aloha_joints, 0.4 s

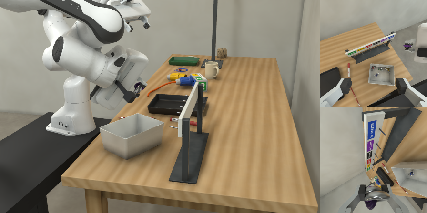R joints 64 -1 -19 125 154 1 -48, 486 25 289, 58 61 -54, -57 -17 -80, 26. L joints 40 -66 -19 160 -32 41 21, 400 250 446, 66 -24 -71, -34 -94 0, 80. Camera 891 -997 639, -29 89 -35, 95 31 -1
[0.697, -1.146, -0.331, 2.799, -0.558, 0.720, 0.367, 1.00, 1.125, -0.022, -0.326, 2.175, 2.694, 0.012, -0.832, 0.33]

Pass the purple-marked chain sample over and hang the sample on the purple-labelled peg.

[0.698, -1.145, -0.331, 2.798, -0.558, 0.719, 0.368, 1.00, 1.442, 0.170, -0.633, 1.989, 2.783, -0.188, -1.187, 0.00]
